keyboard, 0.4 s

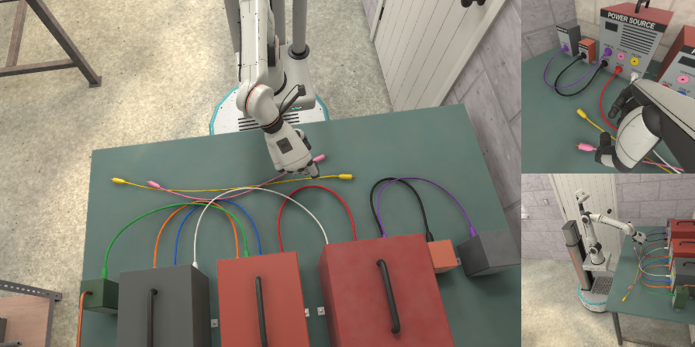R 79 1098 526, 38 89 25, 30 14 -94, 19, tips 24 38 154, 25 95 156, 9 62 105, -14 57 94, -30 56 84. Base. Camera 2021, -7 92 40, 100 7 0

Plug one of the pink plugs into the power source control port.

> a3 f46 w20 k7 q12 l2
